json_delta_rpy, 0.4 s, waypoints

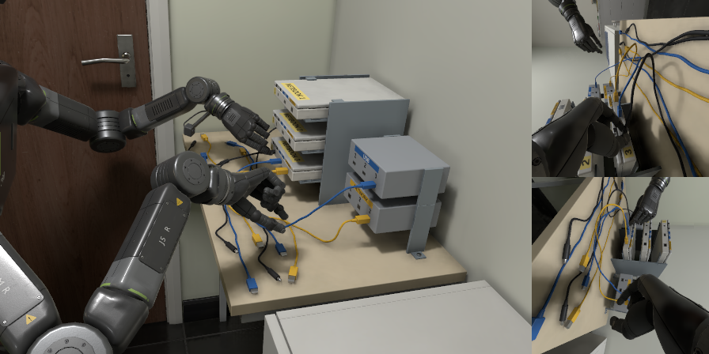R 581 -194 108, 73 -31 -62, 44 89 7, 12, tips 15 27 125, 15 66 125, 6 43 74, -10 40 66, -21 39 59. L 663 165 84, 79 -9 -61, 4 99 -9, 0, tips 18 -38 123, 17 -57 125, 6 -45 63, -10 -43 56, -22 -42 51. Base. Camera 330 -893 576, 27 85 -46, 96 -28 4

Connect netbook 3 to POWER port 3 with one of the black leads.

{"right": {"position": {"x": 1.6, "y": -0.8, "z": -2.2}, "rotation": {"roll": 0.0, "pitch": 0.1, "yaw": -2.0}, "thumb": {"thumb_x": 0.1, "thumb_y": -0.1, "thumb_z": 0.0}, "index": {"index_x": -0.2, "index_y": 0.4, "index_z": 0.0}, "middle": {"middle_x": -0.1, "middle_y": -0.1, "middle_z": 0.0}, "ring": {"ring_x": -0.1, "ring_y": 0.0, "ring_z": -0.8}, "little": {"little_x": -0.4, "little_y": 0.0, "little_z": -0.3}}, "left": {"position": {"x": 2.0, "y": 0.8, "z": 0.9}, "rotation": {"roll": 0.2, "pitch": -0.2, "yaw": 0.4}, "thumb": {"thumb_x": 0.0, "thumb_y": 0.9, "thumb_z": 0.0}, "index": {"index_x": 0.0, "index_y": 0.9, "index_z": 0.0}, "middle": {"middle_x": -0.1, "middle_y": 0.0, "middle_z": -0.1}, "ring": {"ring_x": -0.3, "ring_y": 0.2, "ring_z": 0.2}, "little": {"little_x": 0.4, "little_y": 0.0, "little_z": -0.1}}, "base": {"forward": -0.1, "left": 0.0, "turn_left": 0.0}}
